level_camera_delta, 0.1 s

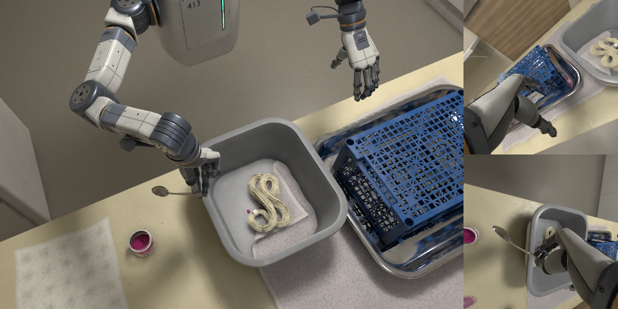R -80 770 339, 13 84 -53, 22 50 84, 0, tips 14 40 124, 23 52 125, 5 52 125, -10 43 56, -22 42 51. L 292 756 645, 0 100 0, -43 0 90, 96, tips 15 12 123, 21 -106 124, 4 -106 125, -13 -107 122, -28 -104 102. Camera 997, -1 87 49, 100 1 0

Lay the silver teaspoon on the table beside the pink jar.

R452519516497482509500t501510497i500495498m501496498r500500500l500500500 L500500500
